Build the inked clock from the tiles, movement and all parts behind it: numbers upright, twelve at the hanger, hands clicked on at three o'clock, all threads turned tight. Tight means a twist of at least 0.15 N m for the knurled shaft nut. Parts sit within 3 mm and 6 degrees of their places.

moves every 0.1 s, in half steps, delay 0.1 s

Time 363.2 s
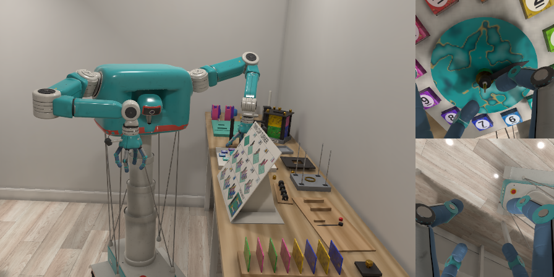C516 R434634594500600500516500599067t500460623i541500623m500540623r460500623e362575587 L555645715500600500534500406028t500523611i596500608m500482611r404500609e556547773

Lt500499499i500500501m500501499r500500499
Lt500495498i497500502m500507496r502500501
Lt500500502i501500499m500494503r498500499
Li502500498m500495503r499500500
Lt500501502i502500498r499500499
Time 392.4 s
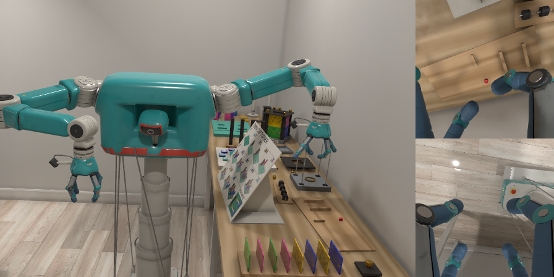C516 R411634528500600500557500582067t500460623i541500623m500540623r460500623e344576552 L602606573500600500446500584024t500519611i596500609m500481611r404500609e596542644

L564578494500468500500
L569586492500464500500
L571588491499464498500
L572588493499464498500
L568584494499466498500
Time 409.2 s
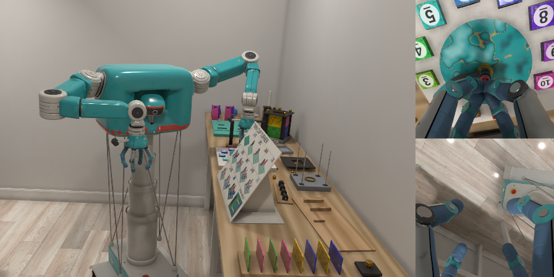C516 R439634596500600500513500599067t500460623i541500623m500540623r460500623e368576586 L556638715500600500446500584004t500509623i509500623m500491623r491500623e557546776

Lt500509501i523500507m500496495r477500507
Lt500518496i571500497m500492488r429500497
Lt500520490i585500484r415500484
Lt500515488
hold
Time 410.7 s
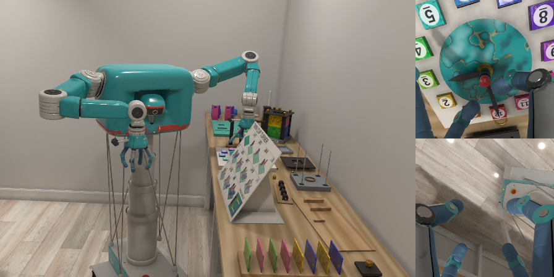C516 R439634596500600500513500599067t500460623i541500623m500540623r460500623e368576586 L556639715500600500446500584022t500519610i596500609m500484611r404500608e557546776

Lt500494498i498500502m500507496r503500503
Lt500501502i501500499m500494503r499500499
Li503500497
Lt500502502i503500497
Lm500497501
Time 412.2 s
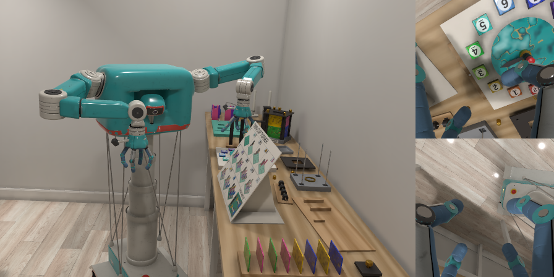C516 R439634596500600500513500599067t500460623i541500623m500540623r460500623e368575586 L544617690500600500470501596050t500532612i594500611m500468612r406500610e566550757

L455454408500530500500e522508385
L456474410500530500500
L464502430500524500500
L477522455500516500500
L489522483
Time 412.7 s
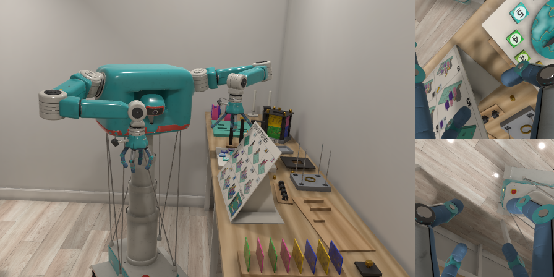C516 R439634595500600500513500599067t500460623i541500623m500540623r460500623e368576586 L535612670500600500492500600050t500532612i594500611m500468612r406500610e570552734

hold
hold
hold
hold
hold
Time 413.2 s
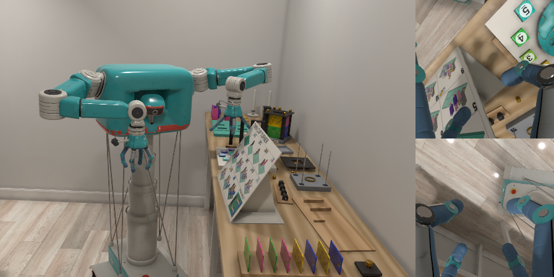C516 R439634596500600500513500599067t500460623i541500623m500540623r460500623e368576586 L534615669500600500494500600050t500532612i594500611m500468612r406500610e570554731

hold
hold
hold
hold
hold
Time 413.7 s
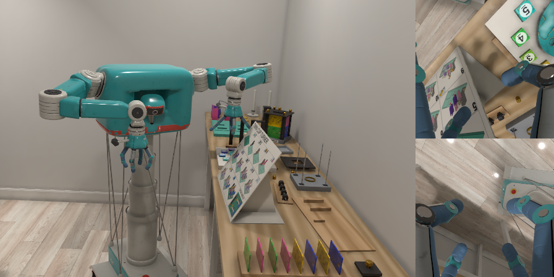C516 R439634596500600500513500599067t500460623i541500623m500540623r460500623e368576586 L534615669500600500494500600050t500532612i594500611m500468612r406500610e570554731

hold
hold
hold
hold
hold
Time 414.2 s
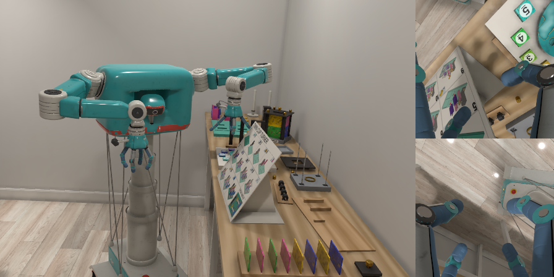C516 R439634596500600500513500599067t500460623i541500623m500540623r460500623e368576586 L534615669500600500494500600050t500532612i594500611m500468612r406500610e570554731

hold
hold
hold
hold
hold
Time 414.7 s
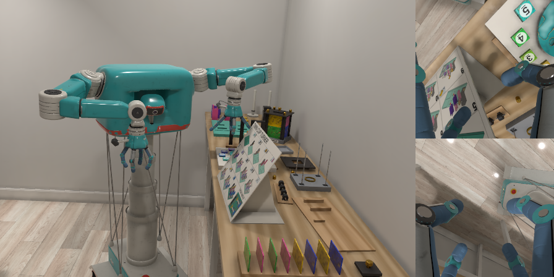C516 R439634596500600500513500599067t500460623i541500623m500540623r460500623e368576586 L534615669500600500494500600050t500532612i594500611m500468612r406500610e570554731

done
